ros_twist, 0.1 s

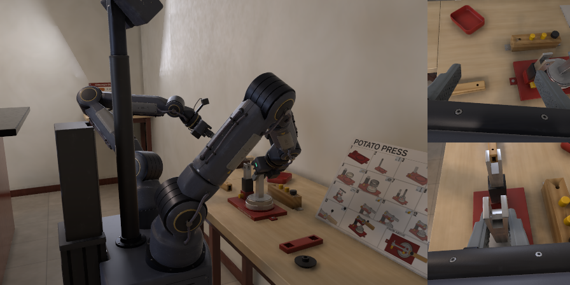R 441 62 124, 1 77 -64, 100 -2 0, 22. L 386 268 219, 75 -16 -65, -21 -98 0, 101. Base. Camera -207 -1024 500, 39 90 -20, 91 -40 -2

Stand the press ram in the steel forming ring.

right_twist: {linear: {x: -0.002, y: -0.002, z: -0.082}, angular: {x: 0.00, y: 0.00, z: 0.00}}
right_gripper: {position: 0.000}
left_twist: {linear: {x: 0.000, y: 0.000, z: 0.000}, angular: {x: 0.00, y: 0.00, z: 0.00}}
left_gripper: {position: 0.101}
cmd_vel: {linear: {x: 0.000, y: 0.000}, angular: {z: 0.00}}
